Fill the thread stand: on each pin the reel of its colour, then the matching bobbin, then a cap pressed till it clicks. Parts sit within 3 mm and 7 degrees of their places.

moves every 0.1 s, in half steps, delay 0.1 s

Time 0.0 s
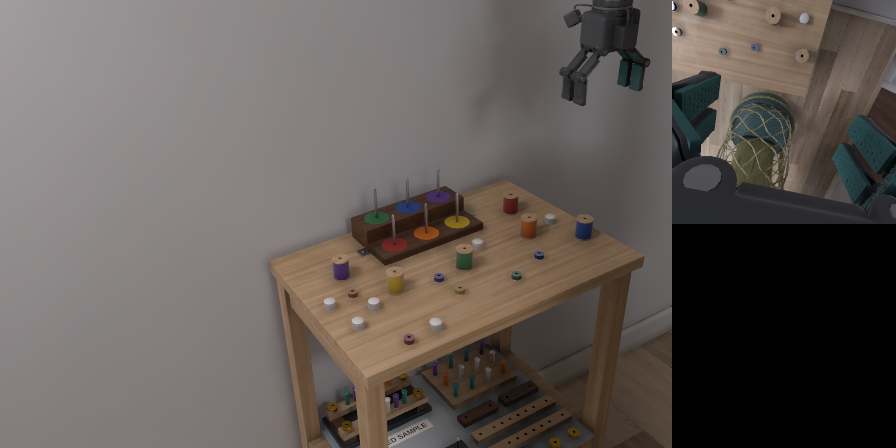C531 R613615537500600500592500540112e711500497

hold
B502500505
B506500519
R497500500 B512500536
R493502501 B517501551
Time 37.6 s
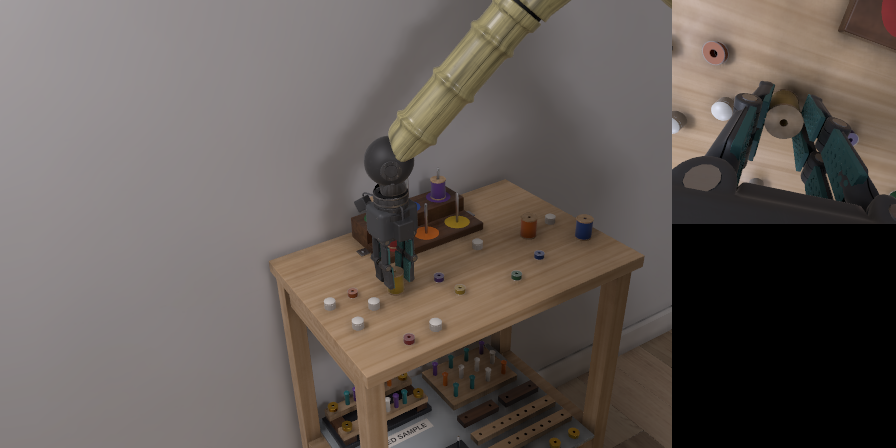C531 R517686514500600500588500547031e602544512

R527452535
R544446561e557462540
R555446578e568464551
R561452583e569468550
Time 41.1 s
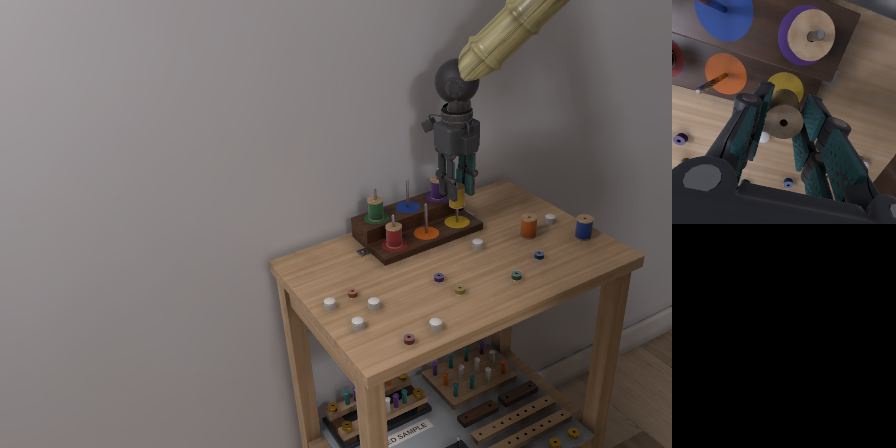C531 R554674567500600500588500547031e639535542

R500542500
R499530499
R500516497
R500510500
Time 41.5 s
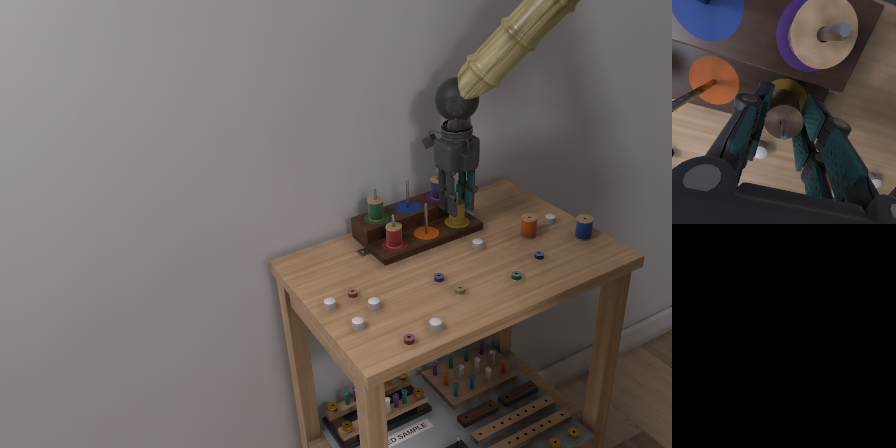C531 R554681567500600500588500547031e636539543

hold
hold
R499500499500500500519
hold
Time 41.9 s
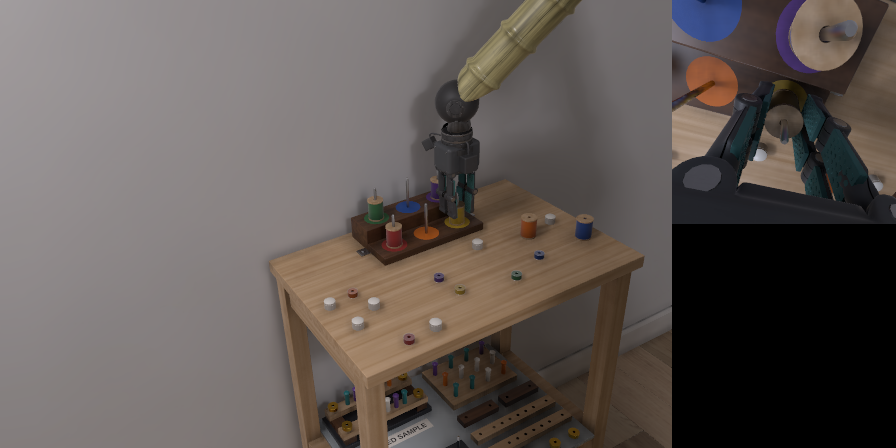C531 R554682567500600500588500547031e636539543

hold
hold
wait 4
R503498500
hold
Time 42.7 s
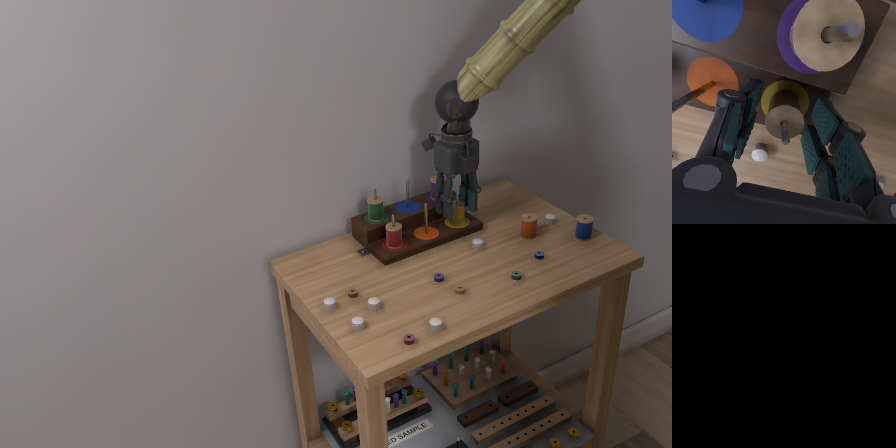C531 R554682567500600500588500547050e636539543

hold
hold
R499486499
R501470499
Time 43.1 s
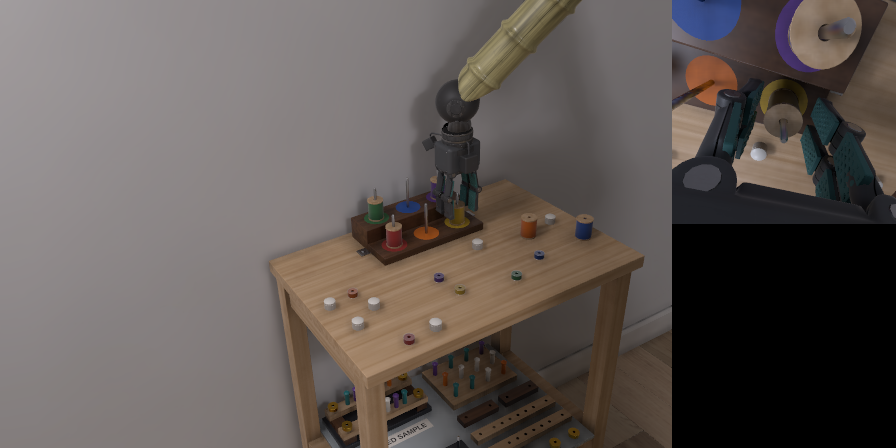C531 R554682567500600500588500547050e636539543

R508446497
R517432494e541458490
R540442486e551454492
R564464479
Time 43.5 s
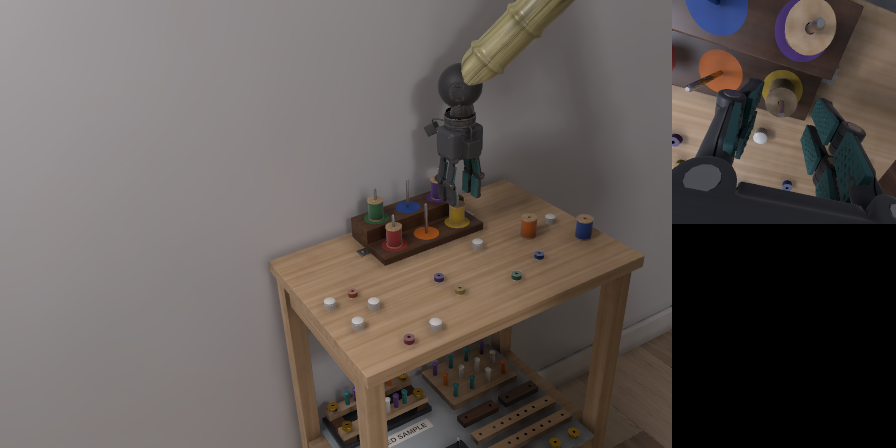C531 R556671566500600500588500547050e641533541

R582488475
R592508470
R595524467e545472494
R591532469e537480497
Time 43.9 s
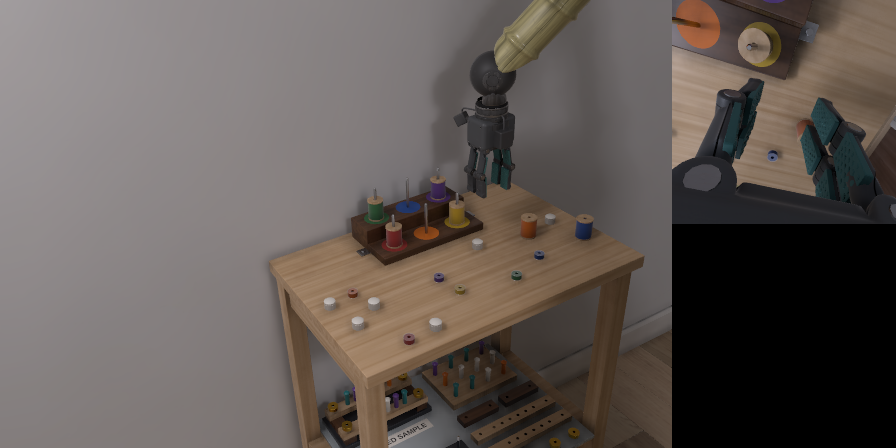C531 R572668561500600500588500547050e652523539

R575540476
R554540483
R530534490
R510522496
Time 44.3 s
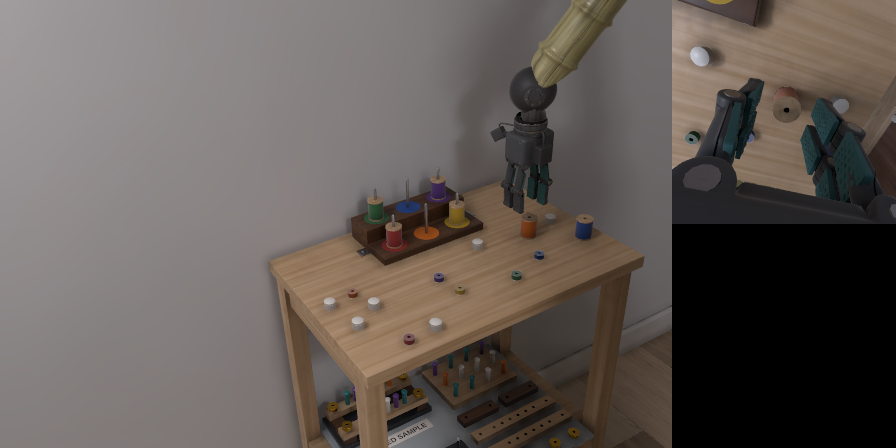C531 R590677556500600500588500547050e656521538

R501510499500500500500
hold
hold
R499500499
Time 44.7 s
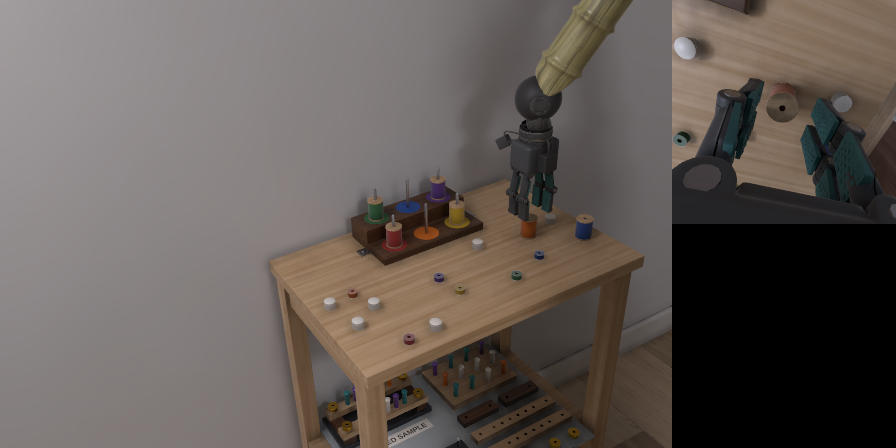C531 R590679555500600500588500547050e655522539

R499504499
R499508499
R499510499
R499512499
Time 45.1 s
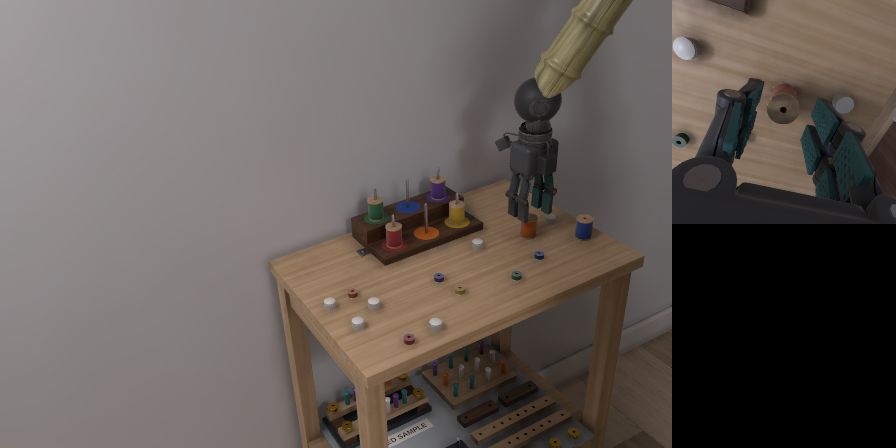C531 R590680555500600500588500547050e655522539

R499512499
R500510500
R500510500
R500510500
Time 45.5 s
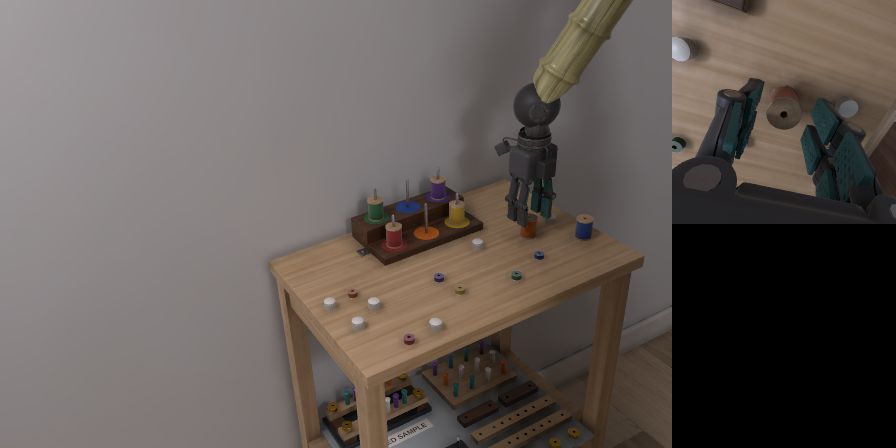C531 R590682555500600500588500547050e653523539

R499510499
R499510499
R500510500
R501510499
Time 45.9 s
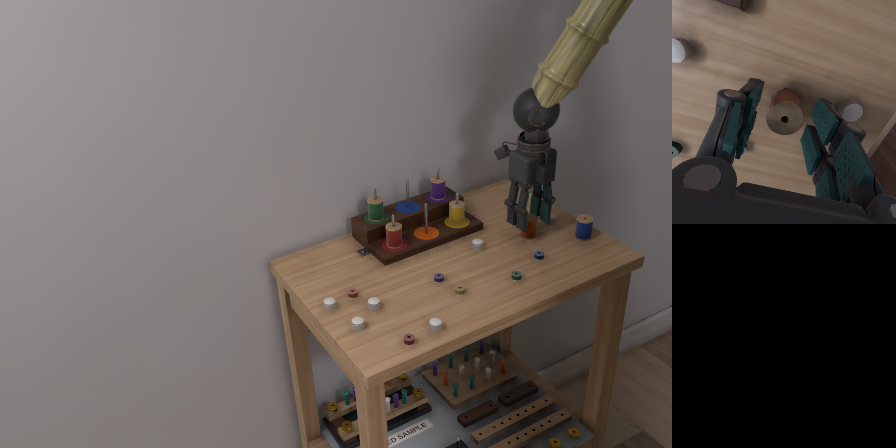C531 R590685555500600500588500547050e651525540

R501506499
R500502500
R500500500500500500476
hold
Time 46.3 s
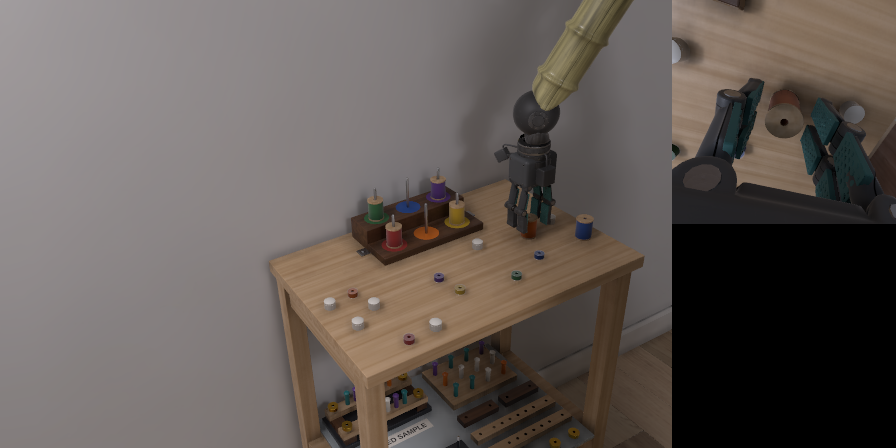C531 R590686555500600500588500547045e650525540

hold
hold
hold
R500500500500500500493
R500500500500500500504
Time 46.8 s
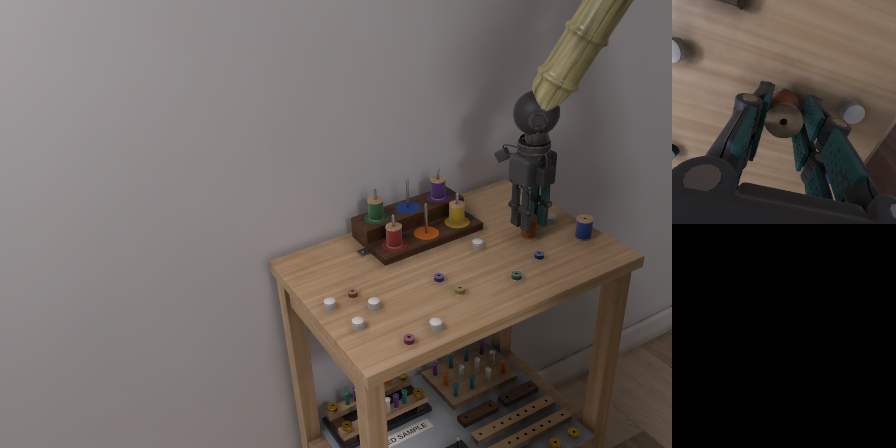C531 R590686555500600500588500547030e650526540

hold
hold
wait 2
R497488500
R489472500e516490499
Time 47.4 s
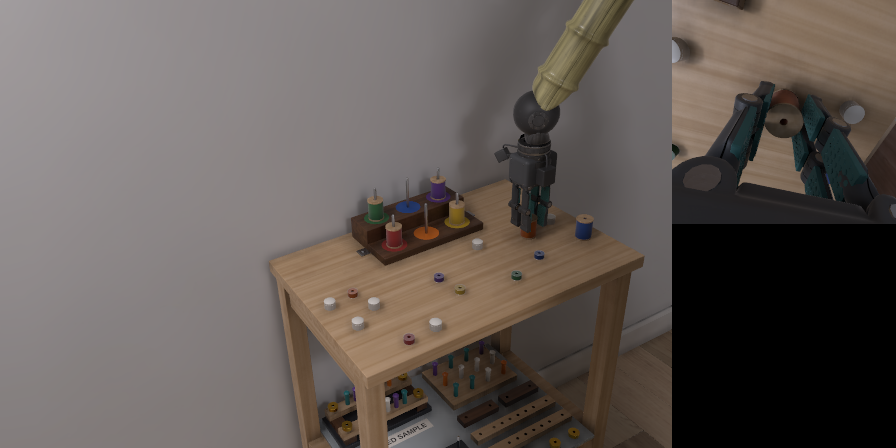C531 R590686555500600500588500547030e650526540

R466456500e513488496
R442448501e501490490
R422446504e489496489
R412450503e480502492
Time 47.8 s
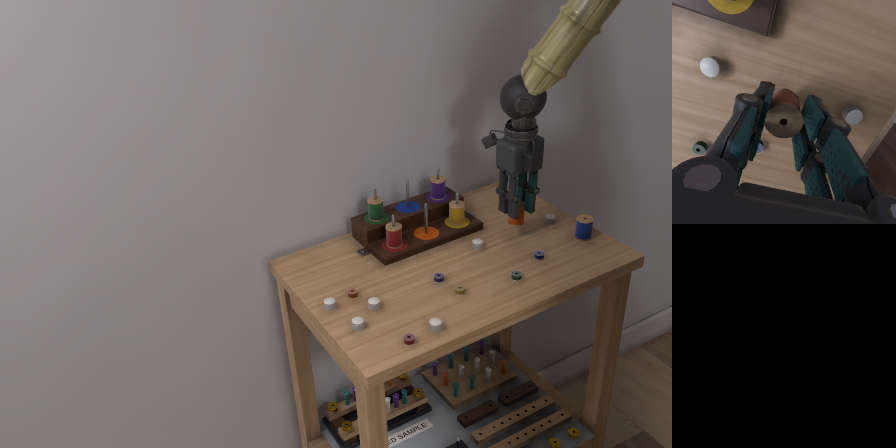C531 R581676556500600500588500547030e652523538

R409454503e470508493
R408456504e466510492
R408458504e463514492
R408460504e460516492
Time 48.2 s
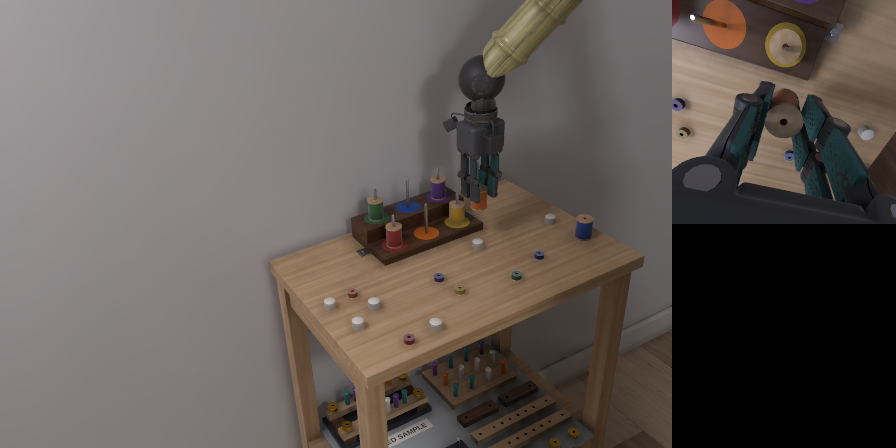C531 R561666557500600500588500547030e646525537

R407464506e455520492
R409470506e453524490
R425488501e456526493
R445502501e463524497
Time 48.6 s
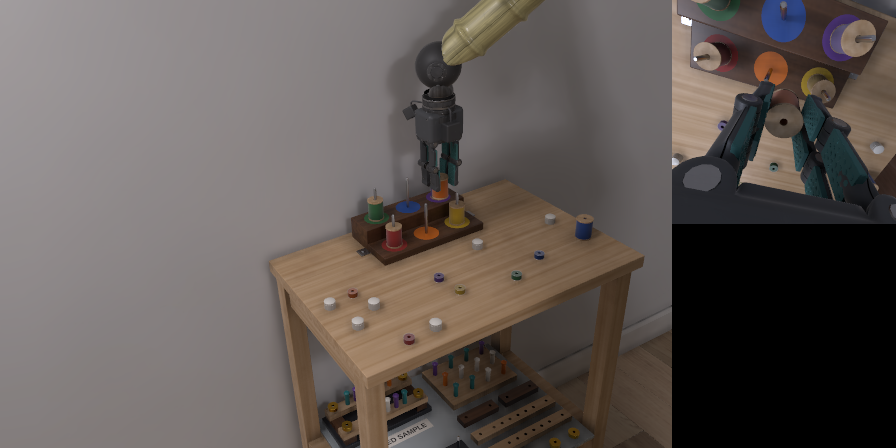C531 R542659558500600500588500547030e636529535

R470512501e477518500
R490514501
R501510499
hold
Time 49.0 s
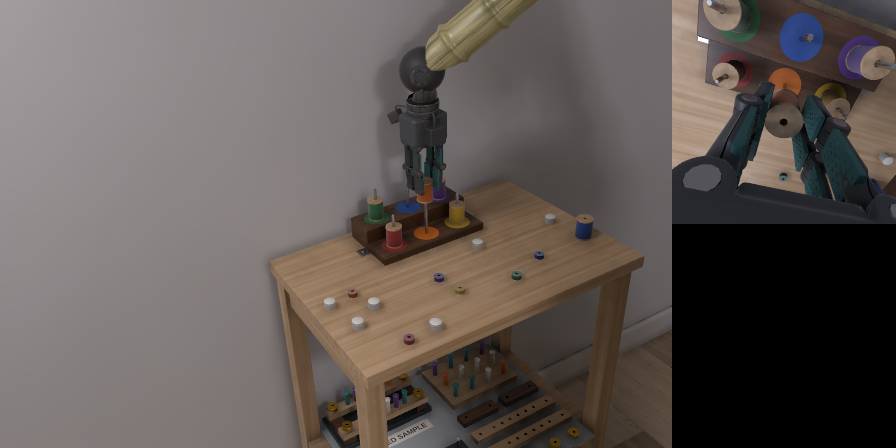C531 R536662558500600500588500547030e631533534

hold
R500500500
hold
R501504499
R501506499
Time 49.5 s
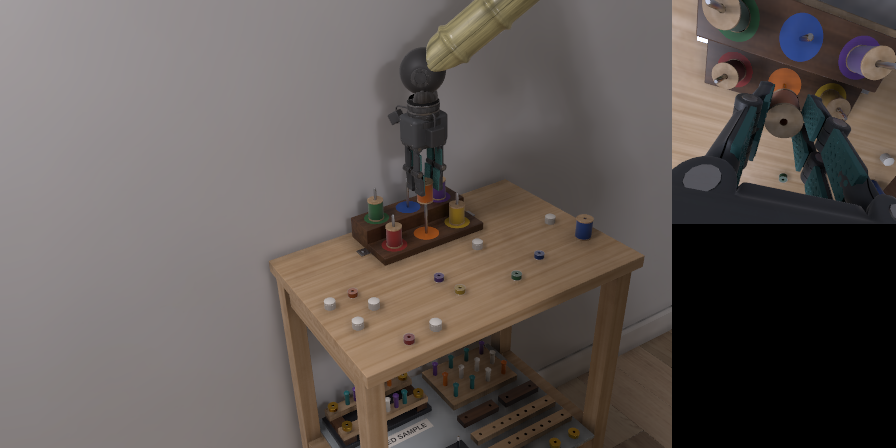C531 R536662558500600500588500547030e631533534

R501510499
R500514500
R500518500
R500522500
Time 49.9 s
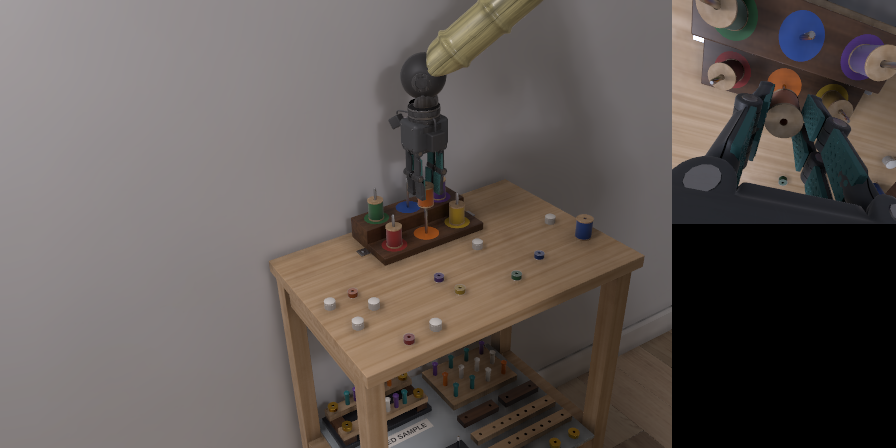C531 R536665558500600500588500547030e629535535

R500532500
R499544499
R500552497
R500552500e483530511
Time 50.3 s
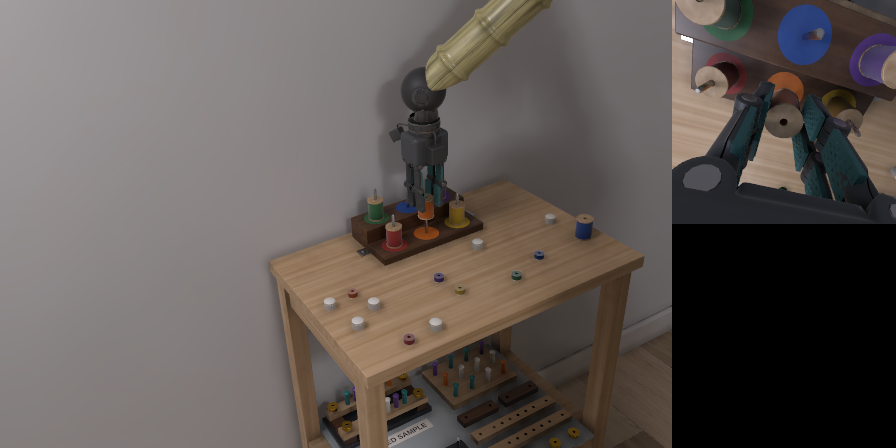C531 R536673558500600500588500547030e627538535

R500542500e489526511
R501530499
R500516500
R500508500
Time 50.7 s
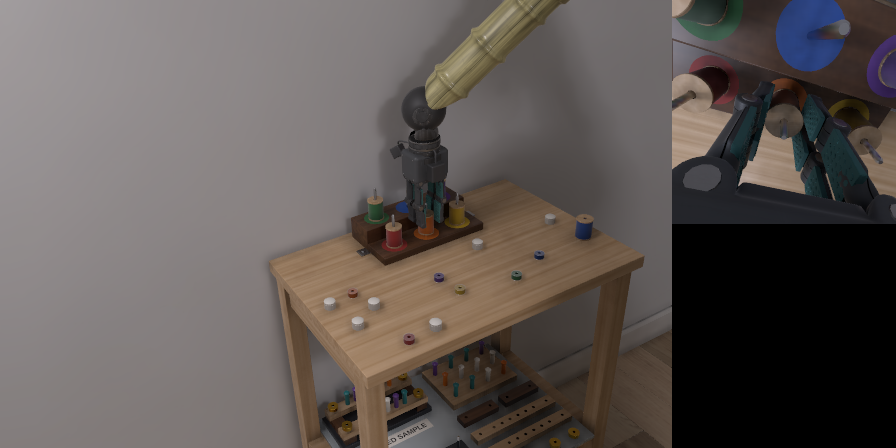C531 R536681558500600500588500547030e624543537

R500504500
hold
hold
R501500499500500500520
hold
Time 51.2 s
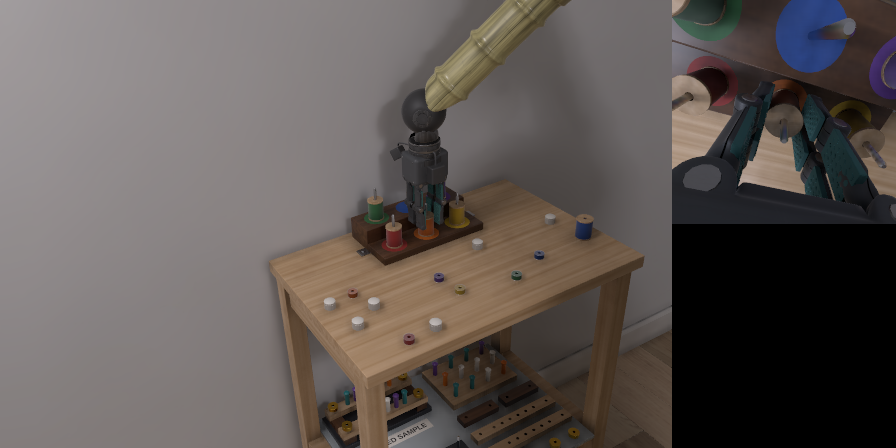C531 R536682558500600500588500547031e624544537

R500500500
hold
hold
hold
R500484500
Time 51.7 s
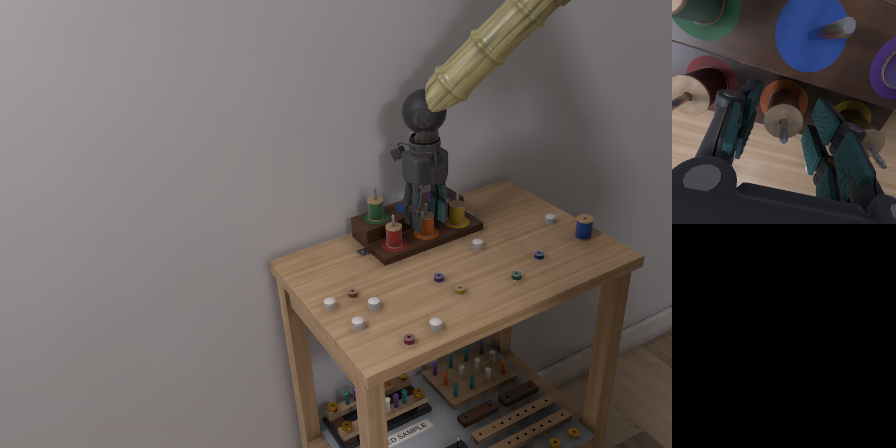C531 R536682558500600500588500547051e624544537

R501464499
R511438497
R525422497e544448493
R555430496e561440496
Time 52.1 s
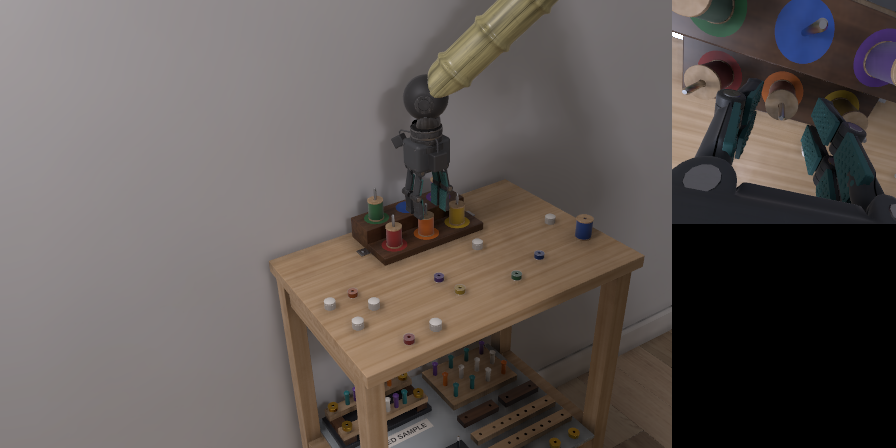C531 R538672557500600500588500547051e627539536

R583452493e571440497
R600476490e574448500
R606494490e571456503
R609508490e565464503
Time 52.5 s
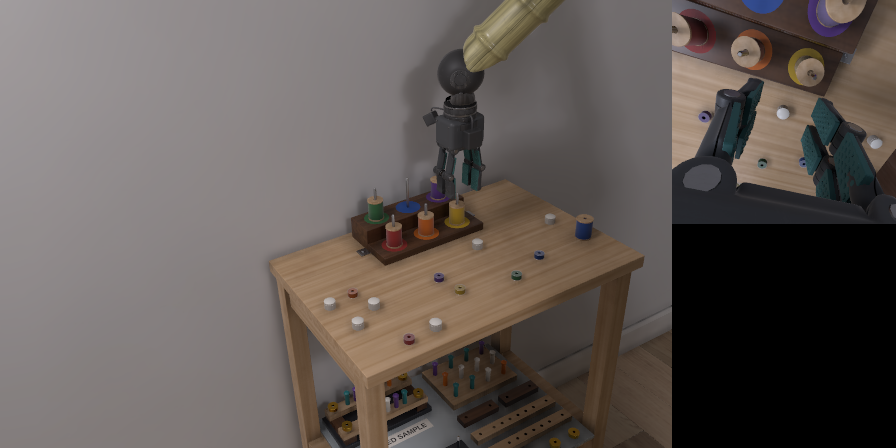C531 R556663556499600500588501547051e641526535

R610516489e561468501
R610518489e559472500
R609516490e558474499
R609518490e555476499
